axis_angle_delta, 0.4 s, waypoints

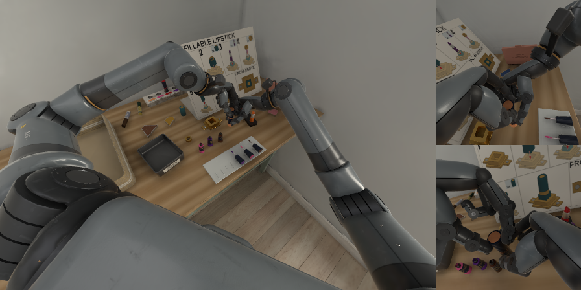R 520 129 91, -61 46 -64, 72 65 -23, 6, tips 16 30 123, 25 59 124, 6 45 63, -14 43 56. L 515 130 144, -1 -42 -91, -100 6 -2, 14, tips 16 -32 123, 25 -61 124, 6 -63 124, -13 -40 59. Base. Head 22 54. Camera 118 27 491, 55 22 -81, 37 -93 0

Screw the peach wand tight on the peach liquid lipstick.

right position: 0.0 0.1 0.2; rotation: 0.01 0.01 1.00 19.4; gripper: 0.0; thumb: 0.3 1.3 -0.3; index: -0.1 -1.1 -0.4; middle: 0.0 -0.1 0.1; ring: 0.0 0.0 0.0
left position: 0.1 0.1 0.2; rotation: -0.05 -0.02 -1.00 19.5; gripper: 1.5; thumb: 0.0 0.1 0.0; index: 0.0 -0.1 0.0; middle: 0.0 -0.2 0.0; ring: 0.0 0.0 0.1
base: 0.0 0.0 0.0
head: 0.1 0.0
